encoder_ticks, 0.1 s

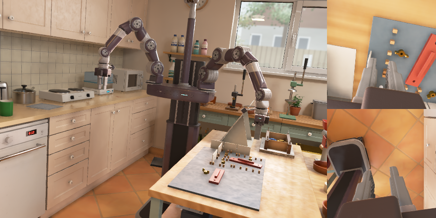R joints 43 23 5 115 0 37 -44, 322 -433 262, 0 0 -100, 0 -100 0, 27. L joints 52 40 33 71 -1 36 38, 338 550 129, -1 1 -100, 100 -1 -1, 18. Torso joints 870. Base. Camera 1880 579 486, -92 -34 -18, -36 93 10
2543,2312,2109,3356,2053,2464,1552,27,2642,2503,2420,2852,2035,2462,2484,18,870,0,0,2048

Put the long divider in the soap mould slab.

2544,2311,2109,3356,2054,2464,1549,27,2563,2425,2471,2943,2044,2398,2555,18,870,0,0,2048
